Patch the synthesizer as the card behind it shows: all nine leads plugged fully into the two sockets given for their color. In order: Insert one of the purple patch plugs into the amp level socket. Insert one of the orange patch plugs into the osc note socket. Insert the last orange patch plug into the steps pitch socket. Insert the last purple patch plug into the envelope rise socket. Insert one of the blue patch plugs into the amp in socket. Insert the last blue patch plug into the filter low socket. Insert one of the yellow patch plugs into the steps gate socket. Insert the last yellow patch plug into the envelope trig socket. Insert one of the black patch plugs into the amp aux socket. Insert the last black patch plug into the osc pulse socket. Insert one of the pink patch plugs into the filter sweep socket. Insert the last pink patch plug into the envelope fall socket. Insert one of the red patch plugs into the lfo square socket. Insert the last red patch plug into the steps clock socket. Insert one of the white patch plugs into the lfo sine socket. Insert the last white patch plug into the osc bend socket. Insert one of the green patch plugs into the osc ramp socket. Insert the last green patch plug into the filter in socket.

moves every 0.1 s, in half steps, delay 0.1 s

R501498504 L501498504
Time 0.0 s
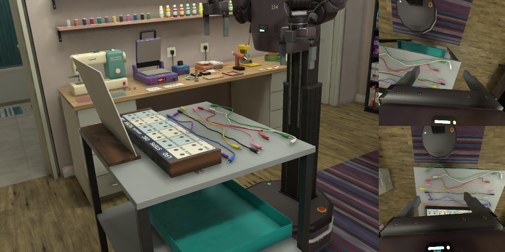C519 R524536631500600500557500418110e549448711 L587559561500600500557500418110e657472585

B502503499
B506511496
R500500500 B512522493
B518532490
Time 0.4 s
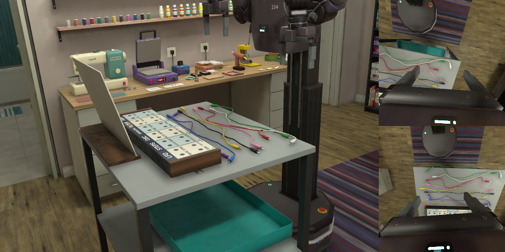C519 R524536628500600500556500417110e550448706 L586558558500600500556500417110e656472579

B524540487
B527546485
B529549484
B529549483
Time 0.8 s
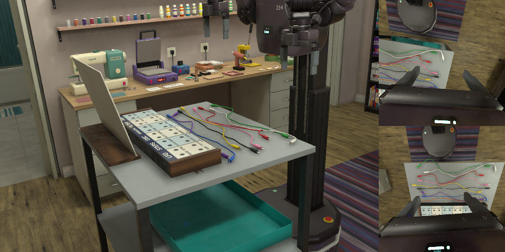C519 R523536610500600501553500415110e551448691 L582559538500600500553500415110e653472561

B528546484
B525542485
B521537487
B516529490
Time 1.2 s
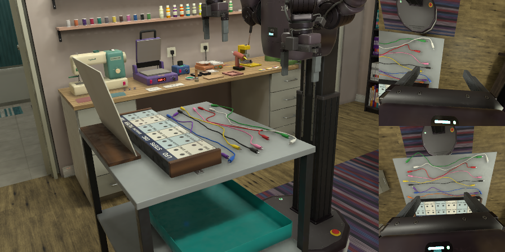C519 R520536591500600500549500413110e553448671 L576559516500600501549501413110e649472535

B511519494
B505508497
hold
hold
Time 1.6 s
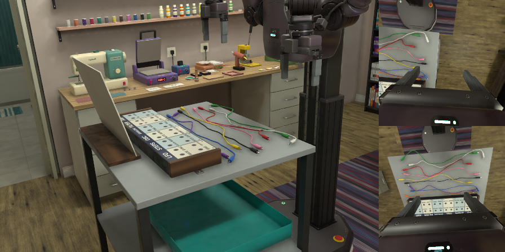C519 R519536584500600501548501412110e554448662 L574560508500600501548501412110e646472524

hold
hold
hold
hold
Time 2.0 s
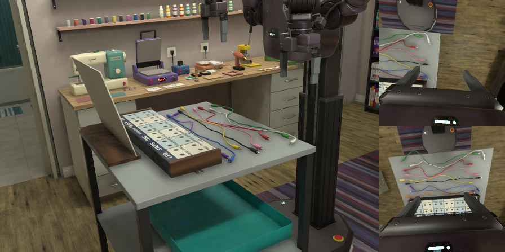C519 R519536586500600500548500412110e553448662 L574559510500600500547500412110e646472524

hold
hold
hold
R498502513499506501460 L503498503500510503460
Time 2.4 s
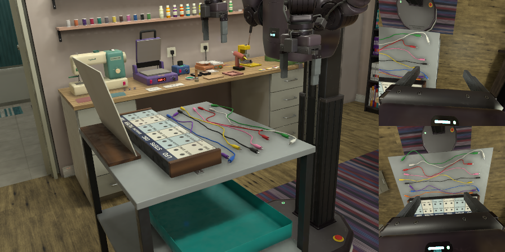C519 R519536585500600500548500412110e554448662 L574559509500600500548500412110e646472524

R492506518496514501460 L503502497500524506460
R480512537490530504460e470502541 L504504496498548513460
R466518558485546508500e450508567 L506504495495572518500
R453526576483556508460e432520586 L509506495490590522460
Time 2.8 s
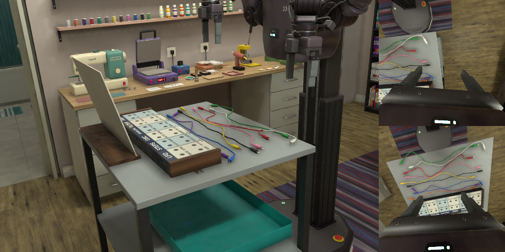C519 R516538591497600495532496405089e551448667 L575560508493600501521502402091e650474524

R441528584480560505460e422536598 L510506493485598525460
R437530585479562503460e420552608 L509508492479602524460e559524517
R437532585476562503460e427568613 L509510489473602524460e553512525
R438532583476562500460e438584616 L509510489469598525460e548504532
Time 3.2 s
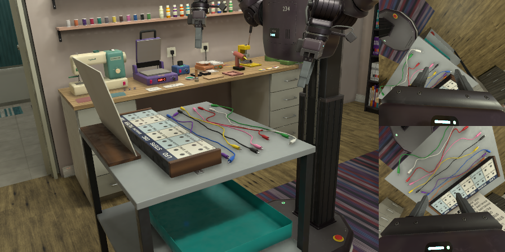C519 R503545608489598482486481403064e534456690 L576562506474597500450487415057e664481526

R444530587473562497463e451602618 L510508491466598525470e542498537
R449530590472560496500e470618622 L512508489461596525500e535492538
R453530594471558494500e489634618 L512508489455594525500
R461530597469558490500e513644612 L510510491449592525500
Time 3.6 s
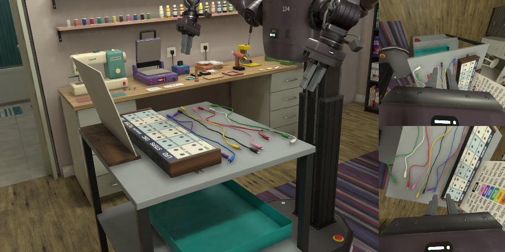C519 R490552627480593469444463425020e524478718 L578564503456590500413457477020e674480535

R467530600468558489500e540648604 L510510491446590524500
R474532602467556487500 L512510489442586526500
R481532604465556486500 L510508488438584527500
R488530606464554484500e606628555 L510508488434580525500
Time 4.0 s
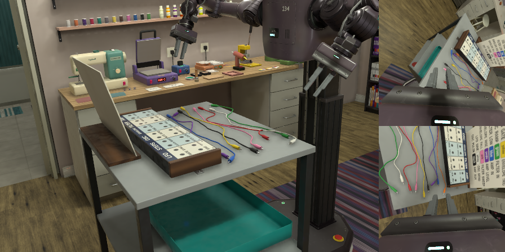C519 R482560653471585455414457473020e537521745 L580567500437578500439451562020e679478543

R491530609463552483500e625590543 L510510488432576524500
R492532613463552480500e632556532 L510510488434568522500
R491528609461550478500e619534518 L509510486440556520500
R490526596460548477500 L509510486458538514500
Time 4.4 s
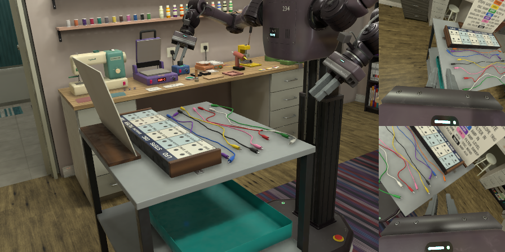C519 R480566674465576446407468515020e559534751 L582569498426567499482481597020e680478544

R489524583460544477500 L509510489477522507500
R490520563463538477500 L508510490489510502500
R492514548468532480500e530526492 L508508490496502501500
R494506529479522486500e517522492 L506506492
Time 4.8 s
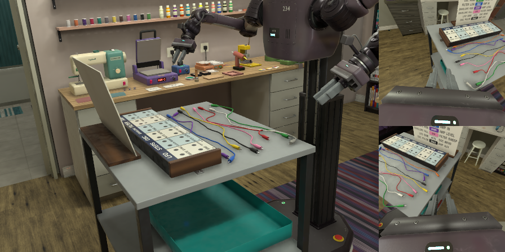C519 R478571691459566437414494550020e576540752 L584571495423563500498497600020e679479541

R497502514489510494500 L506504495
R498500504496504498500
R501500501 L503500500
R503500500500500500500
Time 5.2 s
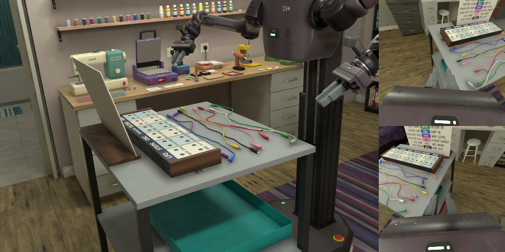C519 R477572694457563435418503557020e578543751 L584572494423563499497497600020e679480541

hold
L503498500
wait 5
R504496502 L504498502
hold
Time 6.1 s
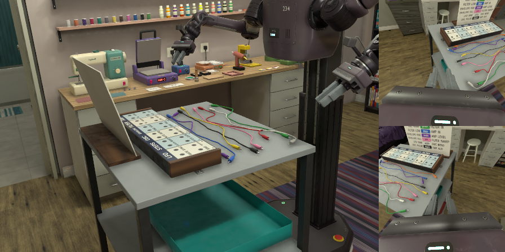C519 R477572694457563435418503557020e578543751 L585572494423563499497497600020e679480541

hold
hold
R503500489500498500500
R507502472501494499500
R514508441504488499500
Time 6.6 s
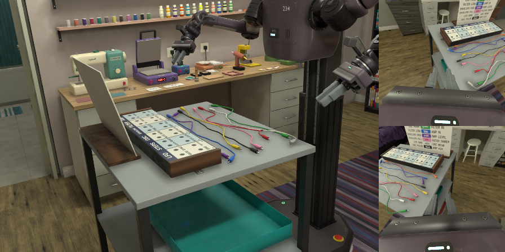C519 R477572693458563435418503557020e578543751 L585572494423563499497497600020e679480541

R520512412507482499500e467494503
R525514385508478500500e450492502
R529516368508476500500e432478502
R530518364507476499500e416464500 L501500501
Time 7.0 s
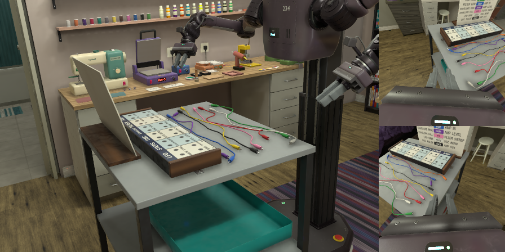C519 R481575674466567433411501546020e571541751 L585572494423563499497497600020e679480541

R530518364506476500500e396438492
R529518363506474500500e376410480
R532518360506474500500e363406457
R532518360504474499500e359418431
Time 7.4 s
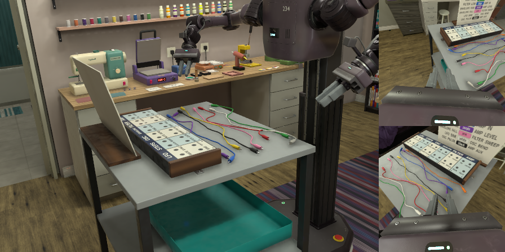C519 R487579643480571432404499528020e548527749 L585572494423563499497497600020e679480541

R532518360503474500500e366436403
R531518358503474500500
R531516358501474499500
R529516360500474500500
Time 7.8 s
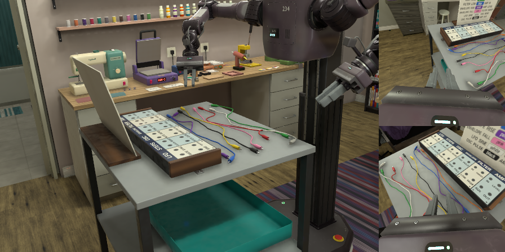C519 R495584608496574433400499506020e513510722 L585572494423563499497497600020e679480541

R531518361500474500500e429484356
R531516361500474500500
R529516360500474500500
R531516358497474500500
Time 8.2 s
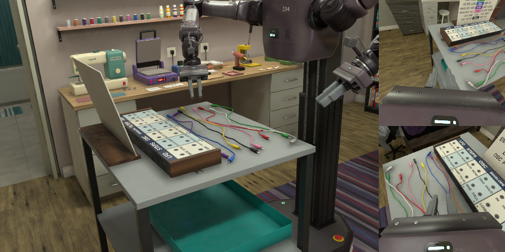C519 R502589577510574434401500485020e501509689 L585572494423563499497497600020e679480542

R529518360496474498500
R529524365496474498500
R530530373497474500500
R529540387497478500500
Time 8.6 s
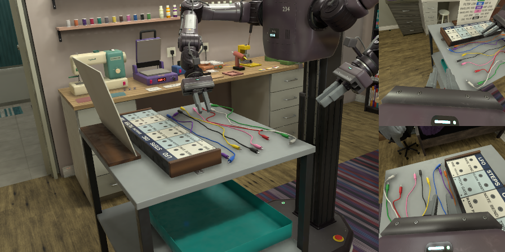C519 R508594547524573436406501466020e503515658 L585572494423563499497497600020e679480542

R526548406496484498500
R520546436496490498500
R515540460497494500500
R508526479
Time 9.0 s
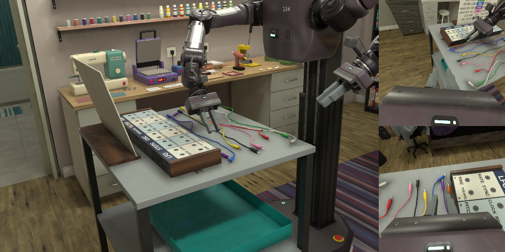C519 R514604529531572439410501455020e510523642 L585572493423563500497497600020e679479542

R505514490
R501504499499502501500
R501500501
hold
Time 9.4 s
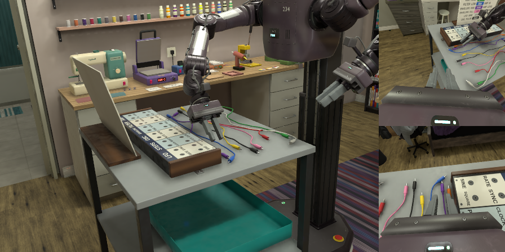C519 R515608526532572438411500455020e513527638 L585572494423563499497497600020e679479542

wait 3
R501498504
R500496506
R500496506
hold
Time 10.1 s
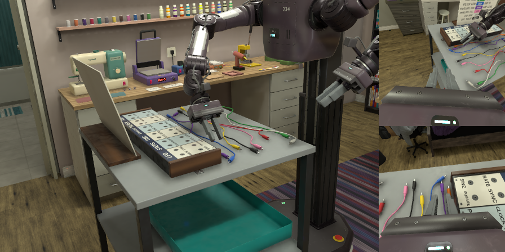C519 R515608526531572438411500455020e512527638 L585572494422563499497497600020e679479542

hold
R506502495500500500497
R512508484
R517518471497498500500
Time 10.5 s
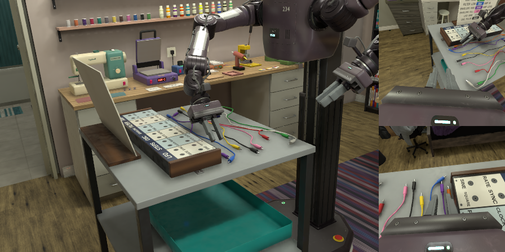C519 R515609525531572438411500455020e513527638 L585572494423563499497497600020e679479542

R519524464496498498500
R518528470496498498500
R514528479497498500500
R508520490497498500500
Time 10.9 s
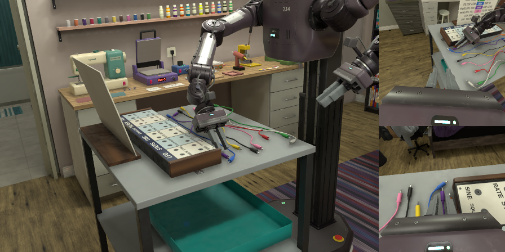C519 R519615517533570437412500453017e520533630 L585572493423563500497497600020e679479542

R506510497
R501510501
hold
hold
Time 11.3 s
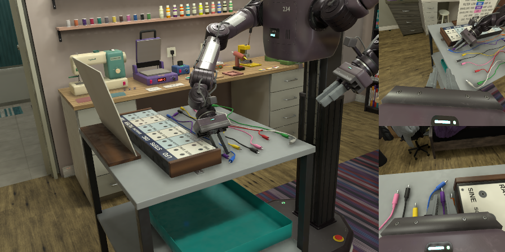C519 R520617516534570437412500453017e524537627 L585572493423563499497497600020e679480542

R503496506
hold
R501496507500500500483
R501498504
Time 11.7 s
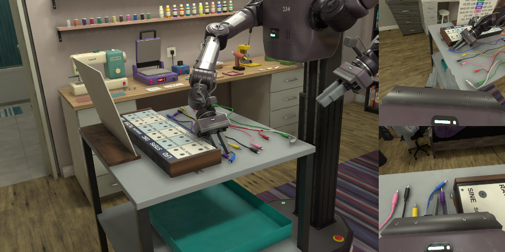C519 R520617516534570437412500453017e524536627 L585572494422563499497497600020e679479542

hold
hold
hold
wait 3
R500490508
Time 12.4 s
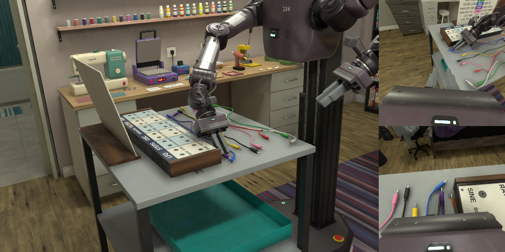C519 R520617516534570437412500453010e524536627 L585572494422563500497497600020e679479542

R497478514501502499500
R489456526505512493500
R483434540511526485500
R475420558520548474500
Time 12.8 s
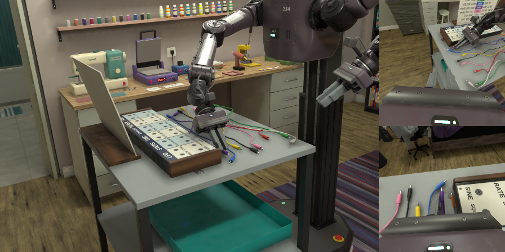C519 R519612518533570437410503456010e519532631 L585572493422563500497497600020e679479542

R470416571526568463500e444450578
R464426582528582456500
R460440593526588455500
R456456600522592453500
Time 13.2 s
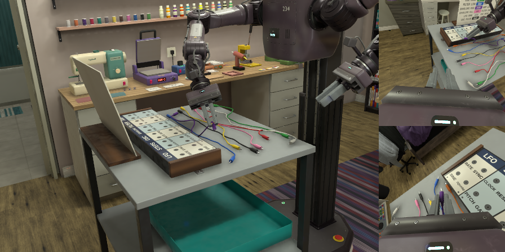C519 R511595533520575437405531506010e506522650 L585572494422563500497497600020e679479542

R454470604518594454500
R454484607513594455500
R454492610508596455500
R454498610503598456500e500518586
